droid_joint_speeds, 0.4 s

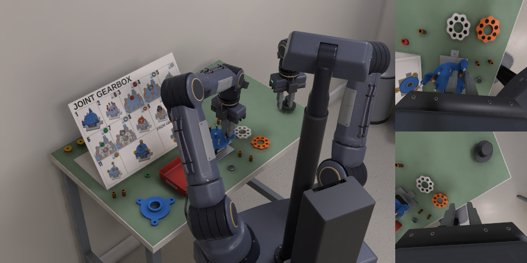R joints -14 18 -12 97 -18 67 16, 449 -242 137, 0 0 -100, -12 -99 0, 27. L joints -24 42 15 88 -28 66 -14, 445 -26 90, 0 0 -100, -91 -41 0, 16. Torso joints 460. Base. Camera -775 595 1282, 69 -29 -66, -39 -92 0

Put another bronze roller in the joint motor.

[-0.14, 0.49, 0.15, -0.41, 0.03, 0.03, -0.02, 0.76, 0.18, -0.39, 0.02, 0.16, 0.09, 0.17, -0.18, 0.76, 0.000, 0.000, 0.000, 0.000]
